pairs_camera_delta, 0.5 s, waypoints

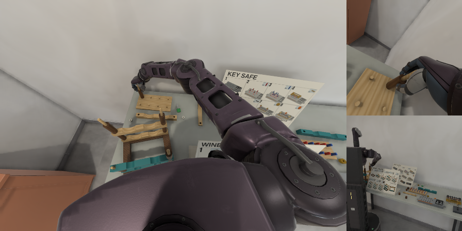R -206 -157 711, 0 46 89, -94 -31 16, 20, tips 13 23 104, 20 56 105, 5 55 105, -8 34 56, -18 33 50. Base. Camera 650, 0 -45 -89

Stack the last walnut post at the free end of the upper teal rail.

position x=+0 y=+0 z=+0 rotation rx=+0.1 ry=+0.0 rz=+0.0 grip=-18 thumb thumb_x=+1 thumb_y=+14 thumb_z=-4 index index_x=-1 index_y=-5 index_z=-2 middle middle_x=+0 middle_y=-6 middle_z=-3 ring ring_x=+0 ring_y=+0 ring_z=-3 little little_x=+1 little_y=+0 little_z=-3 | base forward=+0 left=+0 turn_left=+0.0
